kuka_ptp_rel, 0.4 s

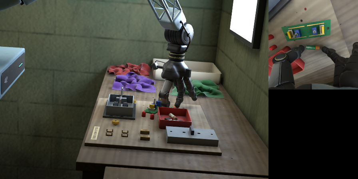R joints -21 53 15 87 -18 42 -7, 711 388 838, 1 0 -100, 63 77 1, 58, tips 0 -42 176, 30 124 157, 0 39 178, -30 122 159. Torso joints 517. Camera 444 -1261 1326, 7 96 -26, 100 -5 7

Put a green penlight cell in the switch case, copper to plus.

PTP_REL {A1 -0.04, A2 0.27, A3 -0.07, A4 -0.10, A5 -0.04, A6 -0.16, A7 0.01}
GRIP(58.5)
